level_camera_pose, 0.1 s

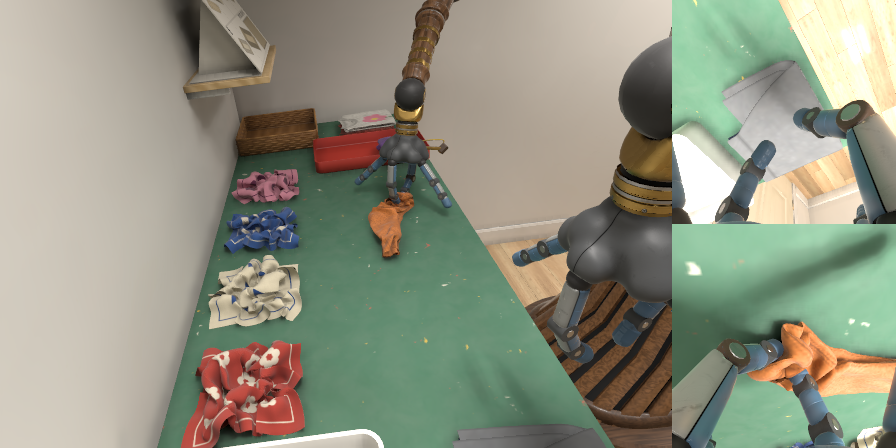R 117 620 1116, -15 97 -19, -61 -25 -76, 8, tips 0 -14 181, 146 0 158, 0 13 180, -146 0 158. L 261 405 357, 0 100 0, 95 0 31, 35, tips 0 27 179, 146 0 157, 0 -27 179, -146 0 158. Base. Camera 644, -5 52 85, 99 10 0
R529655529485597481439475424008t500500500i500500500m500500500r500500500 L565601339500600500595500531035t500500500i500500500m500500500r500500500 B500500500

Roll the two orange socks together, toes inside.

R529655529484597480440474424000t500523487i493500506m500471481r507500505
